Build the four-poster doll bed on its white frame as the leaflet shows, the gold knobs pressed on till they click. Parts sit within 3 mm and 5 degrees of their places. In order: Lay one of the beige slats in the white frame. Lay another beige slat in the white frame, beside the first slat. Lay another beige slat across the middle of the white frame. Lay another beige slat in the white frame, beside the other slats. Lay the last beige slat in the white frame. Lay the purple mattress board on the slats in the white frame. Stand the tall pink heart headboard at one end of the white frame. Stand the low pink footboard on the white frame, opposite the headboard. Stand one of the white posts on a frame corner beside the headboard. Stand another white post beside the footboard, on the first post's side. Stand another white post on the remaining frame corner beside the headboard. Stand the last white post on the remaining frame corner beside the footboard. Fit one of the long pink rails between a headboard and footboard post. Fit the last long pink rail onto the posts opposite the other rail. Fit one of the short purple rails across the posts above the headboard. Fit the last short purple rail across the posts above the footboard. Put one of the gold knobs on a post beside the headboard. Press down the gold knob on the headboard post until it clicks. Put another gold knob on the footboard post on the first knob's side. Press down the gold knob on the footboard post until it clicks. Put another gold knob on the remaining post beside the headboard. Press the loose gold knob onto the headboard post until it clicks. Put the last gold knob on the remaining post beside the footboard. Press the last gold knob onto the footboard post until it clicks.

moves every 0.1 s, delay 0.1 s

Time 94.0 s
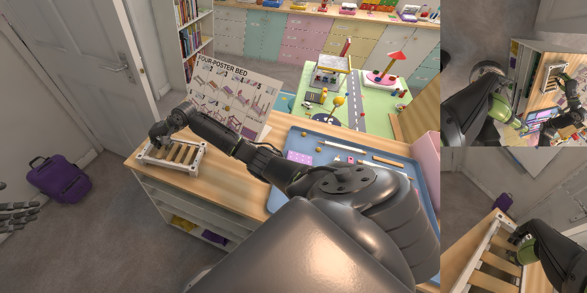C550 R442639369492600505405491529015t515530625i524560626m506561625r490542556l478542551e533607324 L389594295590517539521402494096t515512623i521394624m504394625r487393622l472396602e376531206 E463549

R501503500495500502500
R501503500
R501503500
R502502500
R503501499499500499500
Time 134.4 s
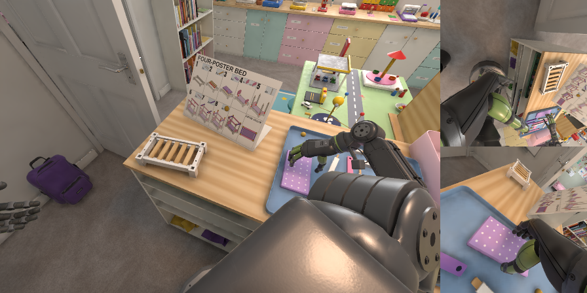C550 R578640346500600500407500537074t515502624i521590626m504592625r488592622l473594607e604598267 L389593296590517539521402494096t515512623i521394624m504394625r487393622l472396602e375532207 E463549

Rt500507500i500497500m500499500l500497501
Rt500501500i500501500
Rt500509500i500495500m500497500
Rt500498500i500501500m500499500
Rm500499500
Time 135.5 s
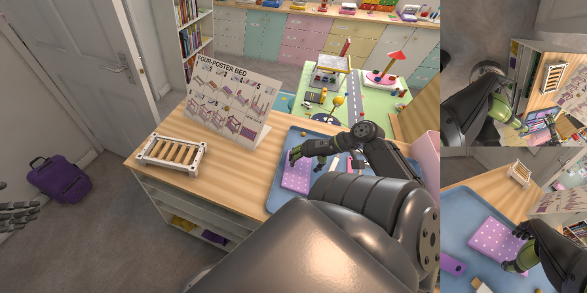C550 R578641346500600500407500537068t515506625i521588626m504588625r488589622l472590609e604598267 L389593296590517539521402494096t515512623i521394624m504394625r487393622l472396602e375532207 E463549

R500509499
R500507499
R500505499
hold
hold
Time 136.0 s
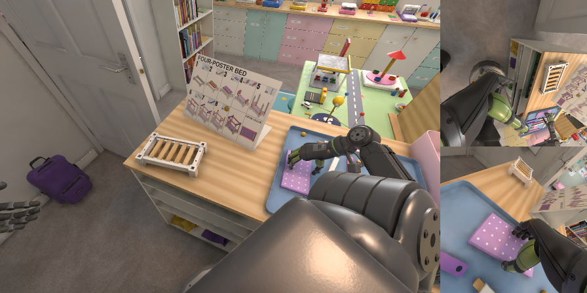C550 R578645346500600500407500537068t515506625i521588626m504588625r488589622l472590609e603600267 L389593296590517539521402494096t515512623i521394624m504394625r487393622l472396602e375532207 E463549

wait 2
R500501500
R500501499
R502501497
R504501494
R505501493499499500500
R506500493
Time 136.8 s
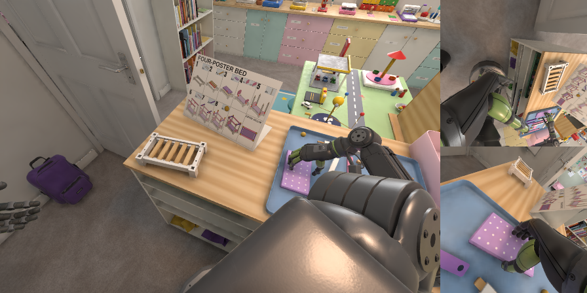C550 R579646345500600501407499537068t515506625i521588626m504590625r488589622l472590609e603600266 L389594296590517539521402494096t515512623i521394624m504394625r487393622l472396602e375532207 E463549

R504498495
R501494498t500493500i500507500m500505500r500506500l500505498
R497489500t500481498i500512500m500519499r500515500l499514493
R493487501t500479496i500520496m500521497r500518498l500515492
R490491502m500515498r500513498l500511494
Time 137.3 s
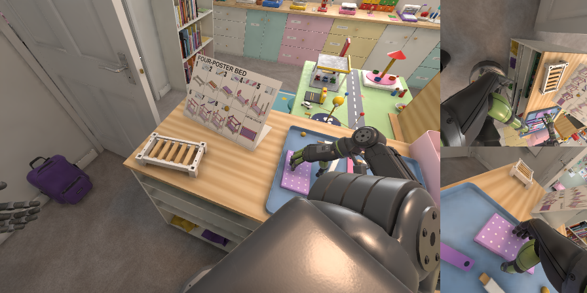C550 R580643344500600500407500536082t515499625i521595626m504596625r488596622l472596607e603599265 L389593296590517539521402494096t515512623i521394624m504394625r487393622l472396602e375532207 E463549

R490497502r500508498l500506496
R494500501
Ri500501500
hold
hold
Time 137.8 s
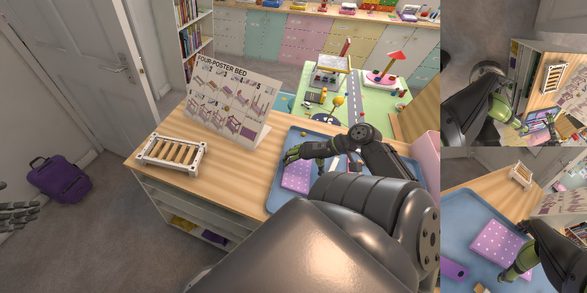C550 R576642345500600500407500536096t515484621i521610622m504611623r488610620l472608599e603599266 L389593296590517539521402494096t515512623i521394624m504394625r487393622l472396602e375532207 E463549

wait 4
R503497501t500511504i500488504m500487502r500489502l500490506
R505495503i500488503r500488502
R505496503t500510503
R504498503t500506501i500494500m500489500r500494500
Ri500494500m500495500r500495500
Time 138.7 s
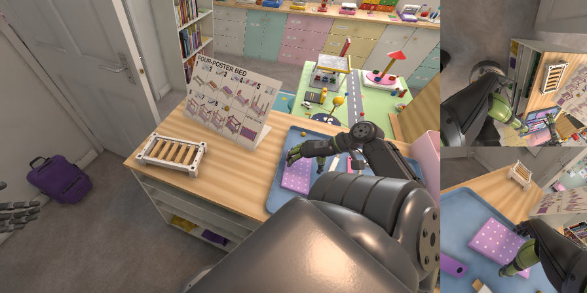C550 R578641346500600500407500536090t515493624i521598625m504599625r488599621l472599605e604598267 L389593296590517539521402494096t515512623i521394624m504394625r487393622l472396602e375532207 E463549

R501499500t500504500i500494500m500495500r500495500l500504498
Rt500505500i500494500m500496500r500494500l500509495
Ri500495500r500495500
Rt500504500i500497500m500497500r500496500
Rt500504500
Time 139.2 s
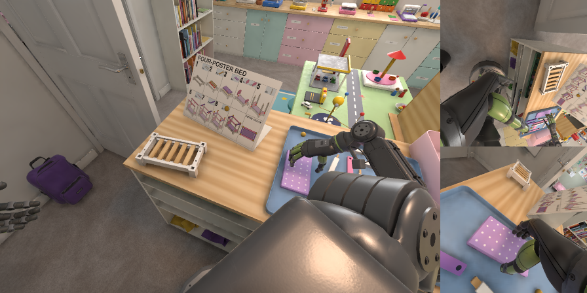C550 R578641346500600500407500536074t515501625i521589625m504590625r488591621l472605601e604598268 L389593296590517539521402494096t515512623i521394624m504394625r487393622l472396602e375532207 E463549

Rt500502500i500498500m500499500
Rt500508501i500495501m500497500
Rt500503500i500499500m500499500l500492505
Rt500501500i500502500l500486508
Rm500501500
Rm500501500l500493503
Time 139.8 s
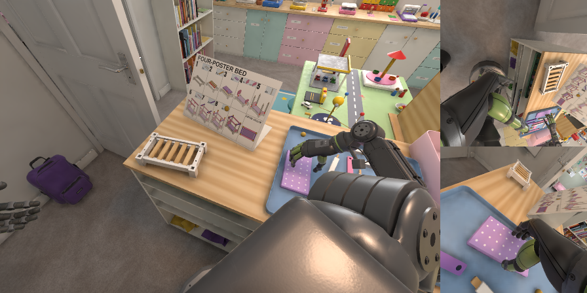C550 R578641346500600500407500536065t515507625i521586625m504587625r488589621l472600604e604598267 L389593296590517539521402494096t515512623i521394624m504394625r487393622l472396602e375532207 E463549

Rl501496502
hold
R500502499
R500505499500501500500
R500508499
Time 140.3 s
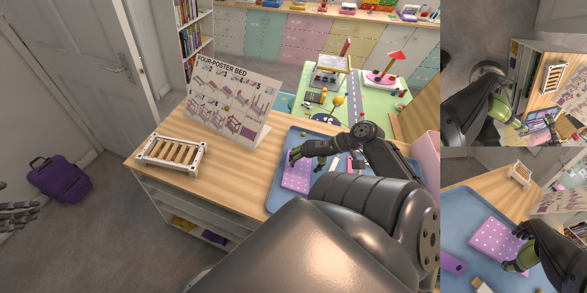C550 R578642346500600500407500536068t515506625i521588625m504588625r488589621l472591609e604598267 L389593296590517539521402494096t515512623i521394624m504394625r487393622l472396602e375532207 E463549

R500509500
R500507500
R500505499
hold
hold
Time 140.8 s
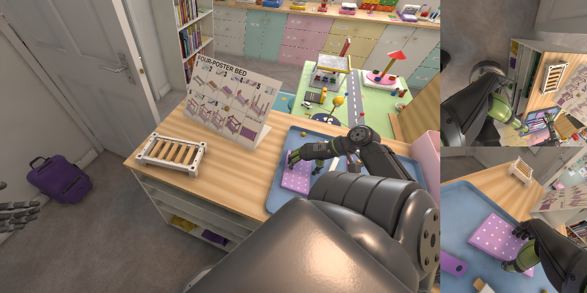C550 R578646346500600500407500537067t515506625i521588625m504588625r488589621l472591609e603600267 L389593296590517539521402494096t515512623i521394624m504394625r487393622l472396602e375532207 E463549

R500500499
R500501499
R502501497
R504501494
R505501493
R505500493
R504497495
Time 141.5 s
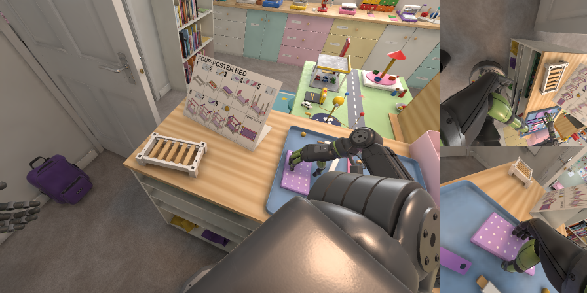C550 R580646345499600500407499537068t515506625i521588625m504590625r488589621l472591609e603600265 L389594296590517539521402494096t515512623i521394624m504394625r487393622l472396602e375532207 E463549

R501493498t500493500i500507500m501506501r500506500l500506498
R497489500t500481498i500513500m500519500r500515500l500514493
R493487501t500479496i500520497m500521498r500518498l500516492
R490492502
R490497502i500508497r500508498
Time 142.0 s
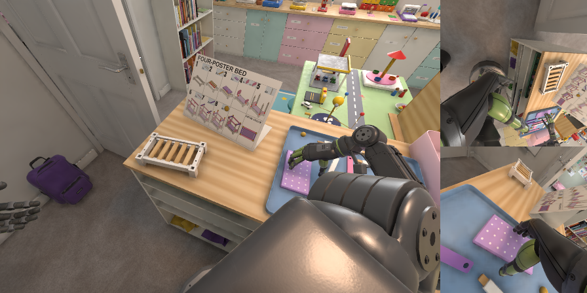C550 R579642344500600500407500537096t515490623i521602625m504605625r488603621l472603603e603599265 L389593296590517539521402494096t515512623i521394624m504394625r487393622l472396602e375532207 E463549

R494499501
hold
hold
hold
R502498501t500511504i500489504m500487502r500489502l500489506
R504496503t500512504
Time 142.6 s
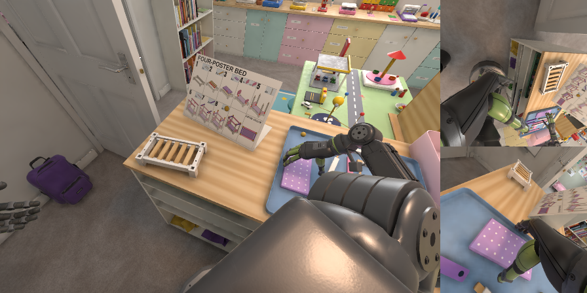C550 R576641345500600500407500537096t515484621i521609622m504610624r488610619l472607600e603599266 L389593296590517539521402494096t515512623i521394624m504394625r487393622l472396602e375532207 E463549

R505496503i500489503
R505498502t500506501i500489500m500489500r500493501
R503499501t500503500m500495500r500494500
Rt500504500i500497500m500495500l500496502
Ri500499500m500498500r500495500
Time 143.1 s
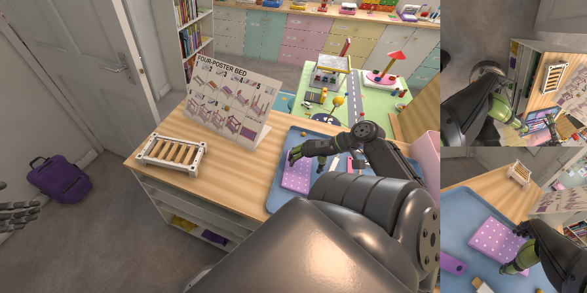C550 R578641346500600500407500537081t515497625i521592625m504593625r488596622l472597606e604598267 L389593296590517539521402494096t515512623i521394624m504394625r487393622l472396602e375532207 E463549

Rt500504500i500497500m500496500r500495500l500495502
Rt500503500r500495500
Rt500503500l500498501
Rt500503500m500499500
Rt500503500
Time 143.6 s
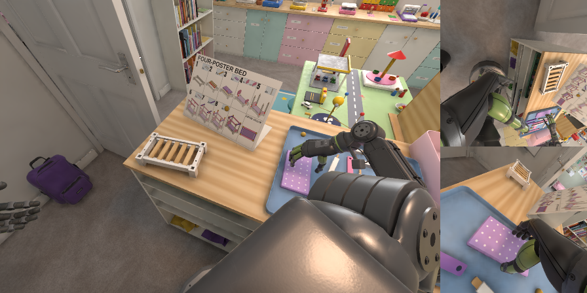C550 R578641346500600500407500537072t515502625i521589625m504589625r488589621l472591608e604598267 L389593296590517539521402494096t515512623i521394624m504394625r487393622l472396602e375532207 E463549

Rt500499500i500499500
Rt500505500i500496500m500498500
Rt500502500i501500500m500499500
Rt500506500i500497500m500498500
Rt500499500i500502500m500501500
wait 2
R500502500
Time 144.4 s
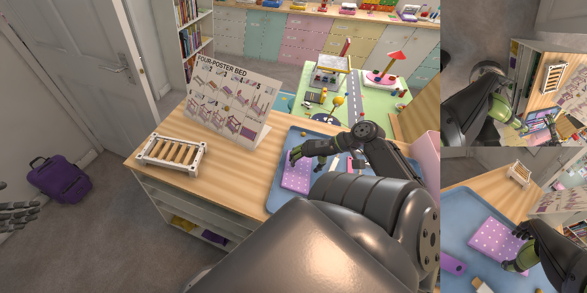C550 R578641346500600500407500537067t515506625i521588625m504588625r488589621l472591609e604598267 L389593296590517539521402494096t515512623i521394624m504394625r487393622l472396602e375532207 E463549

R500506500
R500508499
R500509499501499500500
R500507499
R500505499
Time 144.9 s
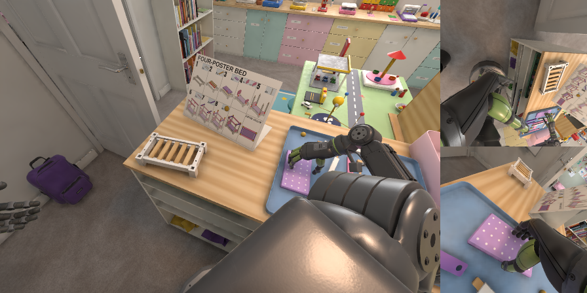C550 R578645346500600500407499536068t515505625i521588625m504588625r488589621l472591609e603600267 L389593296590517539521402494096t515512623i521394624m504394625r487393622l472396602e375532207 E463549

hold
hold
R500500499
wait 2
R500501500
R500501499
R502501497
R504501494
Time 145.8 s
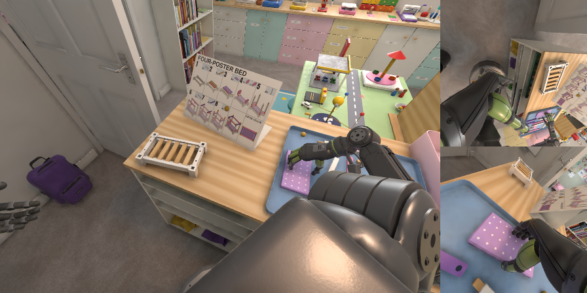C549 R578646346499600501407499536068t515505625i521588625m504588625r488589621l472591609e603600267 L389593296590517539521402494096t515512623i521394624m504394625r487393622l472396602e375532207 E463549

R505501493
R505500493
R504498495499500499500m500498501
R501494498t500492500i500508500m500505501r500507500l500506497
R497489500t500482498i500519498m500517499r500518500l500512494
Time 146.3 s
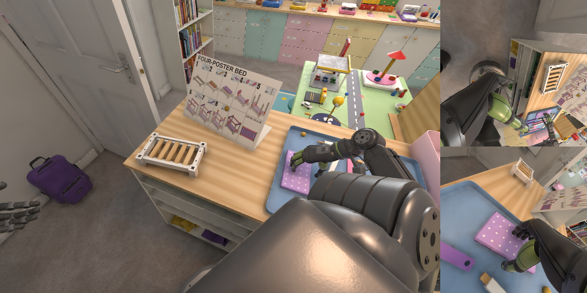C549 R580645344500600500407500536069t515505625i521588625m504589626r488589621l472591609e603600265 L389593296590517539521402494096t515512623i521394624m504394625r487393622l472396602e375532207 E463549

R493487501t500480496i500520496m500521497r500521498l500514493
R491491502m500515497
R490497502i500505498l500508496
R493499501l500503498
Rl499504498
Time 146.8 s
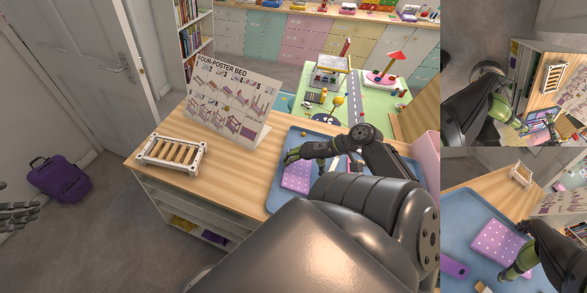C550 R576642345500600500407500536096t515484621i521610622m504610623r488611620l473605602e603599266 L389593296590517539521402494096t515512623i521394624m504394625r487393622l472396602e375532207 E463549

R500499500l499503498
hold
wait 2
R502498501t500511503i500490503m500488502r500488502l500490506
R505496502t500512503
R505496503t500510503i500491503l500490505
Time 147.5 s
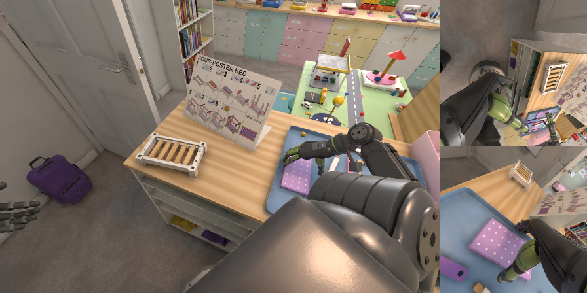C550 R576641345500600500407500536096t515485621i521608622m504608623r488609620l472604602e603599266 L389593296590517539521402494096t515512623i521394624m504394625r487393622l472396602e375532207 E463549

R504498502i500491501m500494500r500494500l500495502
R503499501m500494501r500495500
Rt500495499m500494500r500495500
Rt500490497i500496500m500495500r500494500
Rt500507501m500499500r499494500l500501500
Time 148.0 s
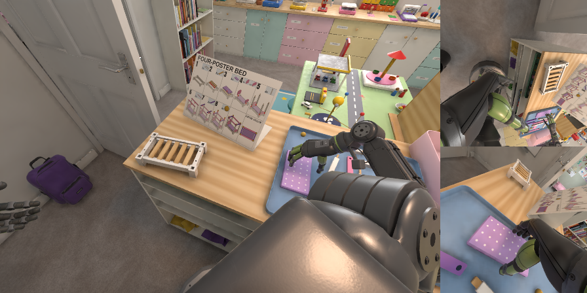C550 R578641346500600500407500536084t515495624i521593625m504594625r488595621l473590609e604598267 L389593296590517539521402494096t515512623i521394624m504394625r487393622l472396602e375532207 E463549

Rt500508501i500495500m500496500
Rt500507501i500497500r500498500
Rt500505500
Rt500504500
Rt500505500
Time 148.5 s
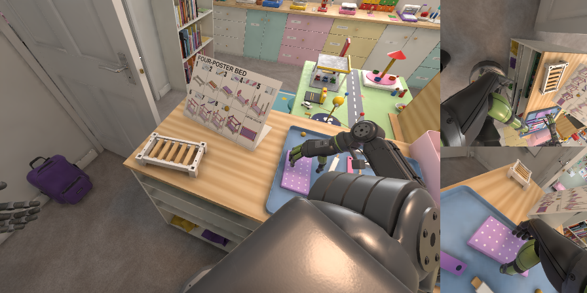C550 R578641346500600500407500536075t515498624i521588625m504589625r488589621l473591609e604598267 L389593296590517539521402494096t515512623i521394624m504394625r487393622l472396602e375532207 E463549

hold
Rt500510500i500494500m500497500
Rt500502500i501500500m500499500
Ri500501500
Rm500501500
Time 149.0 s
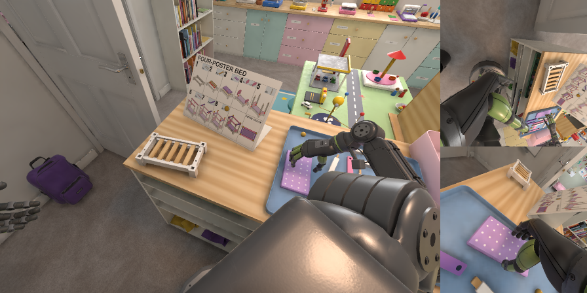C550 R578641346500600500407500536064t515507624i521586625m504587625r488589621l473591609e604598267 L389593296590517539521402494096t515512623i521394624m504394625r487393622l472396602e375532207 E463549

Rm500501500
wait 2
R500502499
R500505499
R500508500
R500509500
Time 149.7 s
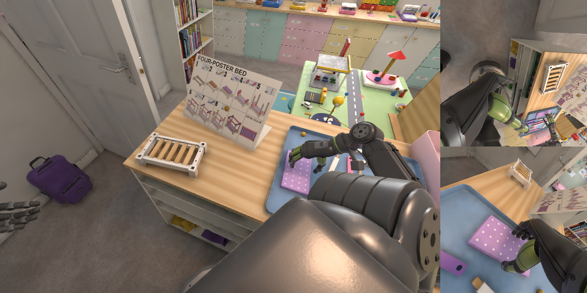C550 R578642346500600500407500536068t515505624i521588625m504588625r488589621l473591609e604599267 L389593296590517539521402494096t515512623i521394624m504394625r487393622l472396602e375532207 E463549

R500507499
R500505499
hold
hold
R500500499
hold
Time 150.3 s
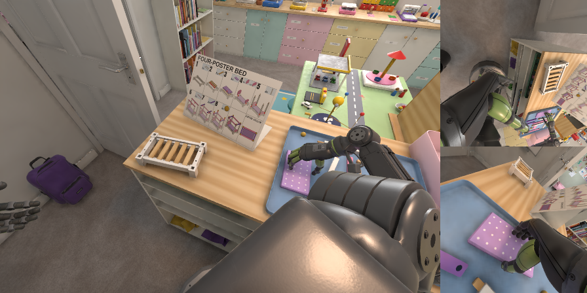C550 R578646346500600500407500536068t515505624i521588625m504588625r488589621l473591609e603600267 L389593296590517539521402494096t515512623i521394624m504394625r487393622l472396602e375532207 E463549

hold
R500501499
Rm500501501
R502501497
R504501494
R505501493
R505501493
R504498495
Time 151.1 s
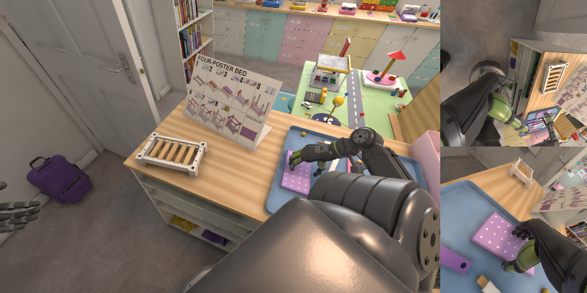C549 R580646345499600501407499536069t515505624i521588625m503591626r488589621l473591609e603600265 L389594296590517539521402494096t515512623i521394624m504394625r487393622l472396602e375532207 E463549

R502494497t500494500i500507500m501504500r500506500l500505498
R497489500t500482499i500518499m501518500r500514500l499514493e504494500
R493487502t500480496i500519497m500521497r500518498l499515492
R490492502t500485496i500514496m500515497
R490497502r500509498l500506496
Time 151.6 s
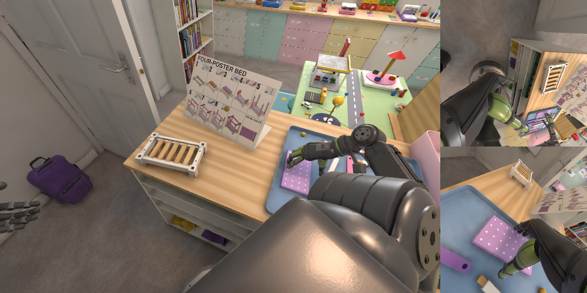C550 R578642344500600500407500536096t515487622i521606624m504608625r488605621l472604602e604598265 L389594296590517539521402494096t515512623i521394624m504394625r487393622l472396602e375532207 E463549

R494499501i500506497
hold
hold
hold
hold
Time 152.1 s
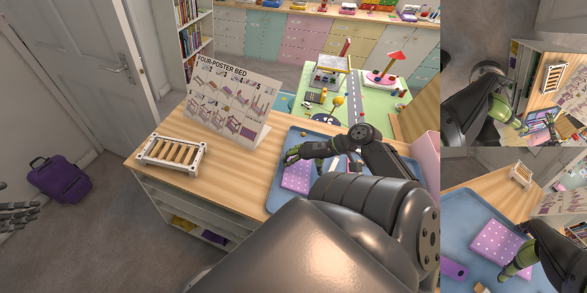C550 R576642345500600500407500536096t515484622i521608623m504611623r488611619l472608599e604598266 L389594296590517539521402494096t515512623i521394624m504394625r487393622l472396602e375532207 E463549

R502497501t500509503i500492502m500493502r500493502l500494504
R504496503t500512503i500487502m500488502r500488502l500490506
R504496503i500487501m500488502
R504498502t500507501i501492499m500488501r500487501
R503499501t500502500i501499499m500495500r500494500l500498501
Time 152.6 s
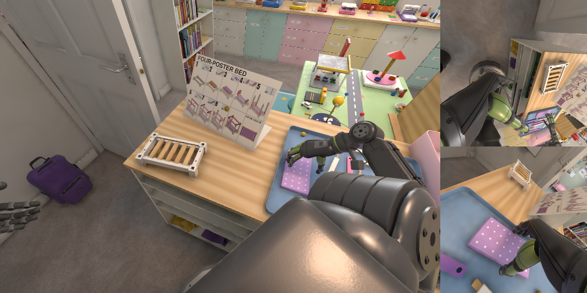C550 R578641346500600500407500536086t515495624i521593626m504599625r488599621l472599605e604598267 L389594296590517539521402494096t515512623i521394624m504394625r487393622l472396602e375532207 E463549

Ri500498500m500495500r500495500
Rt500505500m500496500r500497500
Ri500496500m500495500r500495500
Rt500506500m500495500l500508496
Rt500505500
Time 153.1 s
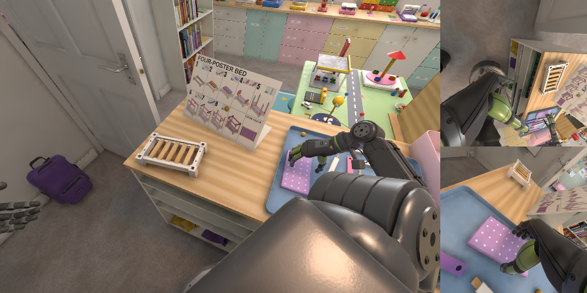C550 R578641346500600500407500536074t515501624i521590625m504590625r488590621l472598605e604598267 L389594296590517539521402494096t515512623i521394624m504394625r487393622l472396602e375532207 E463549

Rt500507500i500496500
Rt500501500i500499500l500498501
Rt499500500l500487507
Ri500502500
hold
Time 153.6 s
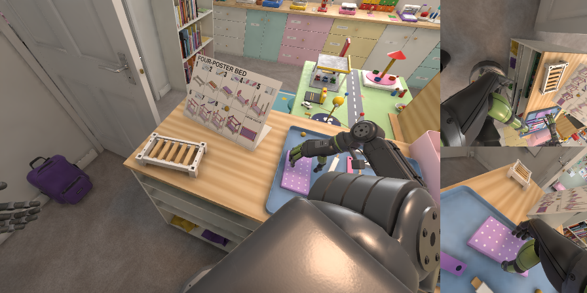C550 R578641346500600500407500536067t515505624i521588625m504588625r488589621l472595607e604598267 L389594296590517539521402494096t515512623i521394624m504394625r487393622l472396602e375532207 E463549

Rl501496502
hold
R500502499
R500506499
R500508500
R500508500
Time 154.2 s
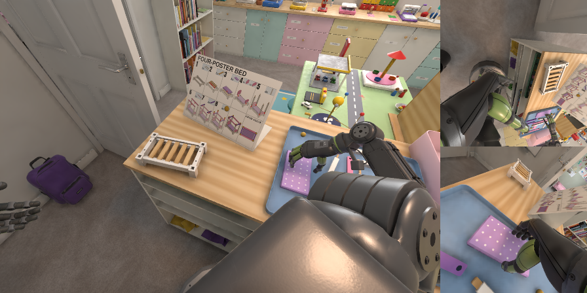C550 R578643346500600500407500536068t515505624i521588625m504588625r488589621l473590609e604598267 L389594296590517539521402494096t515512623i521394624m504394625r487393622l472396602e375532207 E463549

R500507499
R500505499
R500503499
hold
hold
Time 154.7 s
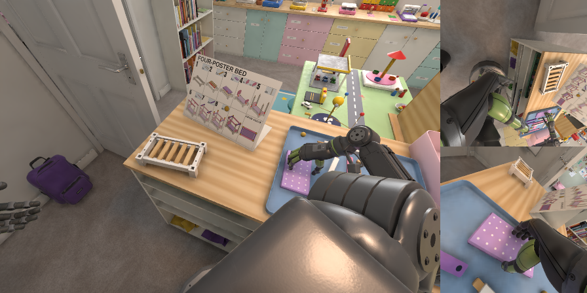C550 R578646346500600500407500536068t515505624i521588625m504588625r488589621l473590609e603599267 L389594296590517539521402494096t515512623i521394624m504394625r487393622l472396602e375532207 E463549

hold
R501500499m499501500
R503500498
R506500497
R508500497
R507499497500501500500
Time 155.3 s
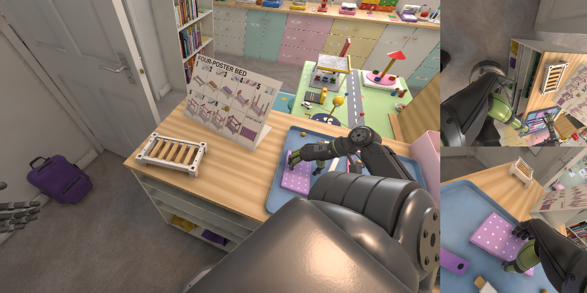C550 R579646346500600500407500536069t515505624i521588625m503590625r488589621l473590609e603599267 L389594296590517539521402494096t515512623i521394624m504394625r487393622l472396602e375532207 E463549

R504496497
R501493499t500494500i500506500m501505501r500506500l500506498
R496489500t500482498i500518498m501517500r500514500l500511495
R492488501t501480496i500519497m501521498r500518498l499516491
R490492501i500515496m500515497
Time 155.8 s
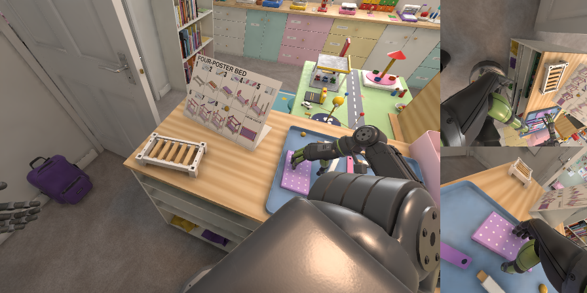C550 R581643345500600500407500537081t514499624i521595625m504595626r488595622l472596607e604598266 L389594296590517539521402494096t515512623i521394624m504394625r487393622l472396602e375532207 E463549

R490498501i500506498r500509498
R493500500l500503498
Rl500501500
hold
R500499499
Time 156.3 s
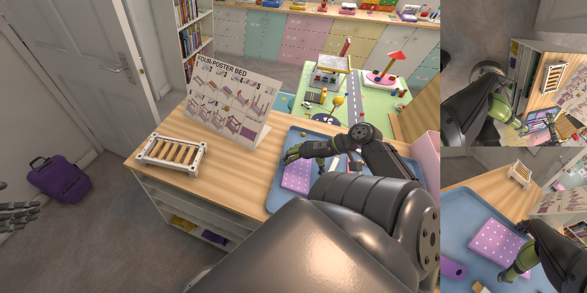C550 R577642346500600500407500537096t516484621i521610622m504610623r488610619l472608599e604598266 L389594296590517539521402494096t515512623i521394624m504394625r487393622l472396602e375532207 E463549

hold
hold
R503497501t500509504i500490504m500489503r500489502l501490506
R505495502i500489503m500489502
R504496501i500489503m500490502
Rt500507501i500490500m500487500r500487501l500492504
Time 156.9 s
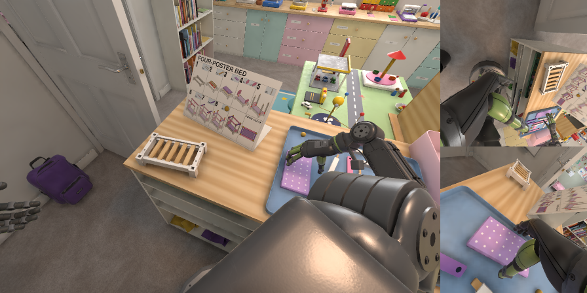C550 R578641346500600500407500537094t515491624i521600625m504601625r488601621l472599605e604598267 L389594296590517539521402494096t515512623i521394624m504394625r487393622l472396602e375532207 E463549

Rt500505500i500489500m500489500r500489500l500495502
Ri500495500m500495500r500495500
Rt499505500r500497500l500496501
Rt500509501i500496500m500497500
Rt500505500i500497500m500497500l500498501
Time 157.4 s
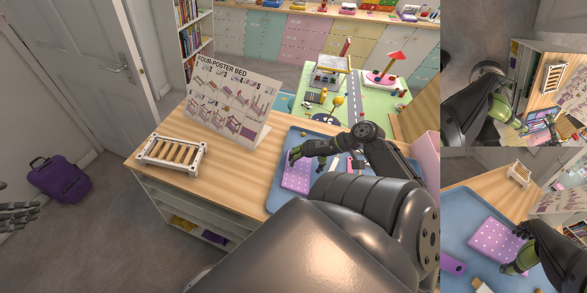C550 R578641346500600500407500537077t515499624i521591625m504592625r488590622l472592608e604598267 L389594296590517539521402494096t515512623i521394624m504394625r487393622l472396602e375532207 E463549

Rt500504500
Rt500502500i500498500m500499500
Rt500513500i500493500m500496500
Rt500503500i500498500m500499500
Rt500499500i500503500m500501500
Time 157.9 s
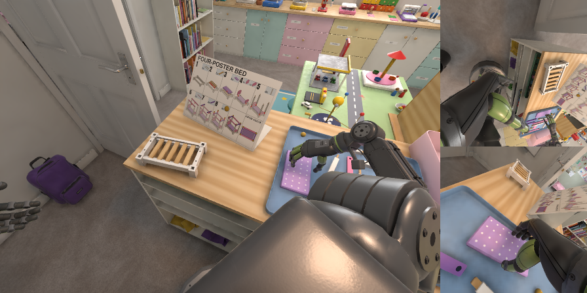C550 R578641346500600500407500537060t515510625i521584625m504586625r488589622l472591609e604598267 L389594296590517539521402494096t515512623i521394624m504394625r487393622l472396602e375532207 E463549

Ri500505500
hold
hold
R500502499
R500506499500499499500
R500509499
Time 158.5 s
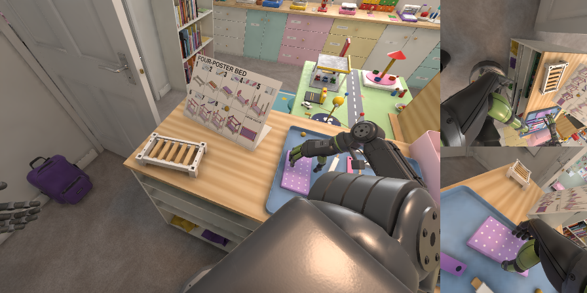C550 R578641346500600500407500537067t515506625i521588625m504588625r488589622l472591609e604598267 L389594296590517539521402494096t515512623i521394624m504394625r487393622l472396602e375532207 E463549

R500509499500500500500
R500507499
R500505500
hold
R500500499
